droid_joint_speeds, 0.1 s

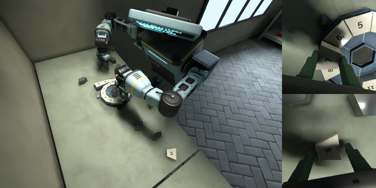R joints 122 83 -100 131 -94 85 41, 365 -367 38, 1 0 -100, -13 99 0, 66. L joints 120 14 -93 102 92 -87 -86, 437 -4 64, 0 -1 -100, 10 -100 1, 43. Torso joints 393. Base. Camera 746 449 768, -46 -43 -78, -75 65 8

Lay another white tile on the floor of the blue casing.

[-0.09, -0.02, -0.05, 0.01, -0.10, -0.10, 0.04, 0.40, -0.06, 0.01, -0.04, 0.01, -0.07, 0.05, 0.01, 0.70, 0.000, 0.000, 0.000, 0.00]
